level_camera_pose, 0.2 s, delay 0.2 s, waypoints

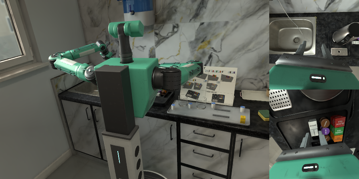R 134 729 1631, 0 100 0, 48 0 88, 33. L -258 460 1777, 24 81 53, 79 15 -59, 56. Base. Camera 804, -4 39 92, 99 10 0
R533682658500600500548500588033 L435615694524581553579515441056 B500500500

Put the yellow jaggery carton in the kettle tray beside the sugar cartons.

R543667649500600500549500587033 L435615694524581553580514441056 B500499500
